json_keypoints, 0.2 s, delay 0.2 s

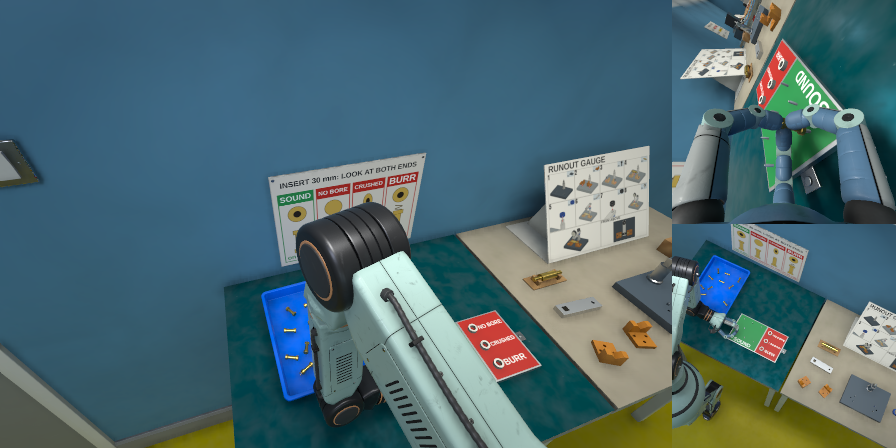R 321 -140 46, 6 -95 -31, -3 31 -95, 5, tips 0 -10 132, 10 5 132, -9 5 132. Base. Camera 55 183 732, 74 -24 -63, -31 -95 0
{"arm": {"points": [314.1, -25.8, 83.1, 321.6, -143.6, 57.9, 320.8, -135.8, 33.9], "thumb": [0.0, -10.3, 131.7], "index": [9.6, 5.2, 132.2], "middle": [-9.2, 5.1, 131.9]}, "base": [0.0, 0.0, 0.000]}

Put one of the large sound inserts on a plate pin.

{"arm": {"points": [314.8, -36.6, 104.3, 321.1, -141.1, 44.9, 320.2, -129.9, 28.3], "thumb": [0.0, -5.2, 128.3], "index": [2.4, -0.8, 126.0], "middle": [-2.9, 1.8, 127.0]}}
